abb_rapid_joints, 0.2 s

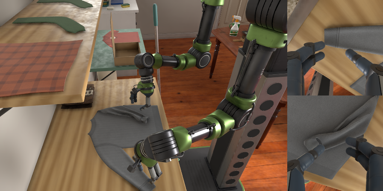R joints -22 -3 110 27 -101 76, 450 -44 95, 35 -6 -93, 58 -77 27, 40, tips 0 -29 145, 12 28 146, -12 28 146. L joints 28 -1 106 39 -96 108, 453 344 88, -1 0 -100, 62 -78 -1, 40, tips 0 29 146, 12 -28 147, -12 -28 147. Torso joints 709. Base. Camera 503 767 784, -8 -78 -61, -99 11 -1
T_ROB_R: MoveAbsJ [-22.4,-2.7,110.4,27.4,-101.5,75.8], vmax, fine, tool0;
T_ROB_R: g_MoveTo 40.4;
T_ROB_R: Set_thumb [0.0,-29.3,145.2];
T_ROB_R: Set_index [11.5,28.1,146.3];
T_ROB_R: Set_middle [-11.5,28.3,146.4];
T_ROB_L: MoveAbsJ [28.3,-0.7,106.5,39.2,-95.7,107.9], vmax, fine, tool0;
T_ROB_L: g_MoveTo 39.7;
T_ROB_L: Set_thumb [0.0,29.2,145.7];
T_ROB_L: Set_index [11.5,-27.7,146.7];
T_ROB_L: Set_middle [-11.5,-27.7,146.7];
Set_torso [709.0];
Set_base [0.0,0.0,0.0];

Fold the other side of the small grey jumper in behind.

T_ROB_R: MoveAbsJ [-16.7,-1.0,108.5,31.2,-99.4,77.5], vmax, fine, tool0;
T_ROB_R: g_MoveTo 40.3;
T_ROB_R: Set_thumb [0.0,-30.0,145.3];
T_ROB_R: Set_index [11.5,28.4,146.3];
T_ROB_R: Set_middle [-11.5,28.2,146.4];
T_ROB_L: g_MoveTo 39.9;
T_ROB_L: Set_thumb [0.0,29.3,146.1];
T_ROB_L: Set_index [11.5,-27.6,146.9];
T_ROB_L: Set_middle [-11.5,-27.6,146.9];
